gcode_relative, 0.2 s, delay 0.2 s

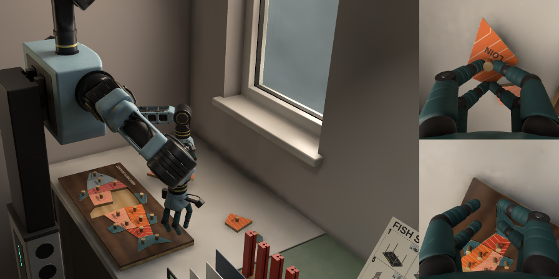R 266 -275 898, 0 0 -100, -87 -49 0, 23, tips 19 -19 131, 19 20 131, -19 20 131, -19 -20 131. L 486 67 885, 1 0 -100, -100 6 -1, 7, tips 19 11 130, 19 -12 131, -19 -5 131, -19 6 130. Base. Camera -408 -1441 1872, 50 74 -44, 84 -55 3

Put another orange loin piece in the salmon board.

T1 G91 G1 X0.0 Y0.0 Z0.0 A0.0 B0.0 C0.0 S22.6
T2 G91 G1 X-48.4 Y2.7 Z0.2 A0.0 B-0.1 C-11.2 S0.0
